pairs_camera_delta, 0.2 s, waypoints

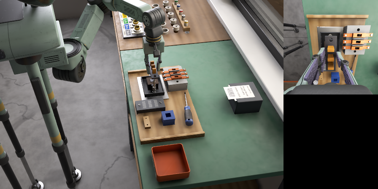R 50 -118 1394, 2 72 69, 99 -11 9, 32. Base. Camera 1012, -1 -72 -69

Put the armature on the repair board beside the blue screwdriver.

position x=+20 y=+6 z=-22 rotation rx=+0.1 ry=+0.0 rz=-0.1 grip=-5 | base forward=+0 left=+0 turn_left=+0.0
